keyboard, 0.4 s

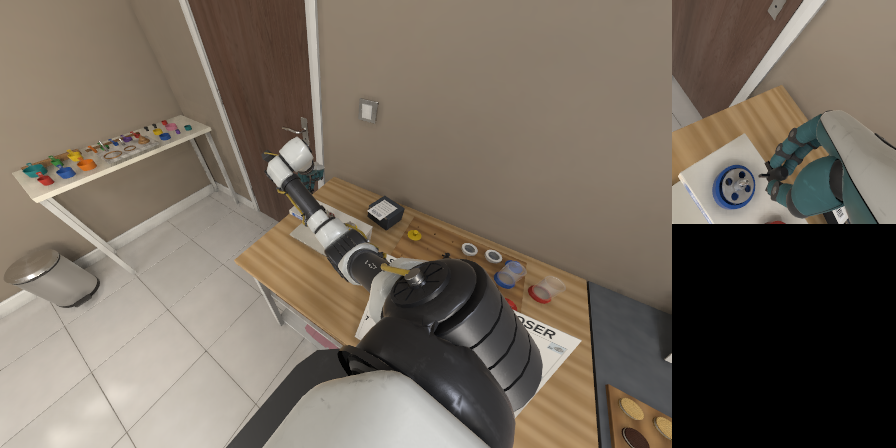R -100 513 660, 0 100 0, 19 0 98, 11, tips 15 34 124, 24 59 125, 6 60 125, -10 43 56, -22 42 51. Base. Head -49 47. Camera 757, 0 73 68, 100 0 0

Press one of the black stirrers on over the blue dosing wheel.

> a12 f18 s4 q2 x11
